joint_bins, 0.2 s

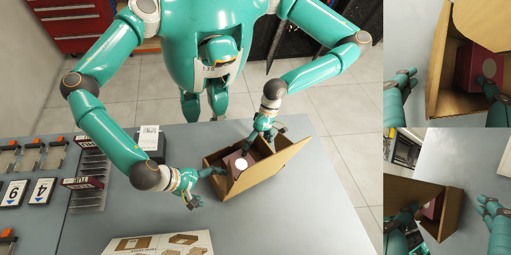R joints 71 62 -69 78 -54 53 -93, 557 -172 124, 14 69 -71, 34 -71 -61, 112, tips 0 -64 146, 12 65 146, -12 65 147. L joints 74 48 -79 116 -130 67 20, 448 54 58, 39 -22 -89, 25 -91 33, 115, tips 0 67 146, 12 -65 147, -12 -65 146. Torso joints 484. Base. Camera 690 -252 717, -52 12 -85, 27 96 -3

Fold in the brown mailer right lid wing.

125 117 136 124 131 121 119 236 128 127 128 128 128 128 128 128 128 128 128 128 128 128 128 128 202 128 127 128 128 128 128 128 128 128 128 128 128 128
